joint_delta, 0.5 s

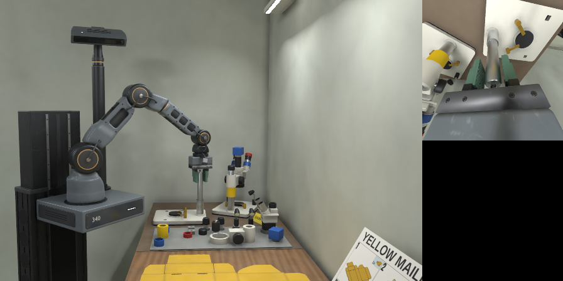R joints -64 34 93 1 53 95, 279 443 985, -1 0 -100, -53 -85 1, 35. Torso joints 546. Base. Camera 1277 -910 1306, -57 82 -9, 82 57 1

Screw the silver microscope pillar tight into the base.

R500501499498501465465 B500500500
